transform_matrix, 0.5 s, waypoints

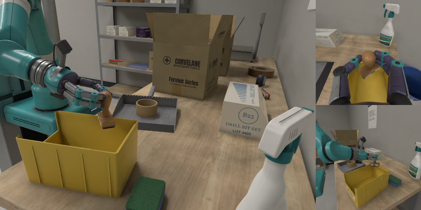R 506 -233 211, 93 21 -30, 22 -97 0, 23, tips 0 -19 122, 10 18 123, -10 19 123. Camera 794 -597 384, -36 85 -39, 91 40 3
matrix: 0.289 0.224 0.931 0.506 0.067 -0.975 0.214 -0.233 0.955 0.000 -0.297 0.211; gripper: 0.023; thumb: 0.000 -0.019 0.122; index: 0.010 0.018 0.123; middle: -0.010 0.019 0.123

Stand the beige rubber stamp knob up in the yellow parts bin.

matrix: 0.299 0.214 0.930 0.501 0.062 -0.977 0.205 -0.238 0.952 -0.004 -0.305 0.107; gripper: 0.009; thumb: 0.000 -0.008 0.118; index: 0.010 0.009 0.120; middle: -0.010 0.009 0.120
